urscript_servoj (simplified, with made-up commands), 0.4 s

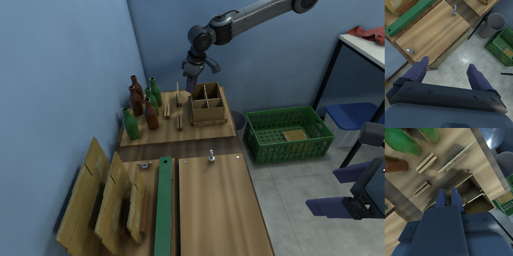R joints -10 7 20 87 -5 -69 46, 367 -457 111, 14 -19 -97, -85 -52 -2, 16. L joints 44 47 -78 91 -43 -3 -148, 445 144 214, 10 -55 -83, -99 -10 -5, 94. Torso joints 726. Base. Camera 759 192 593, -37 -63 -68, -83 56 -7
right: servoj([-0.1757, 0.1175, 0.3511, 1.5262, -0.0923, -1.2085, 0.7986])
right: rq_move(211)
left: servoj([0.7763, 0.8244, -1.3564, 1.5892, -0.7509, -0.0560, -2.5826])
left: rq_move(0)
set_torso([0.726])
set_base([0.000, 0.000, 0.0000])

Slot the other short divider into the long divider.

right: servoj([-0.1026, 0.1375, 0.3652, 1.4380, 0.0654, -1.2613, 0.9157])
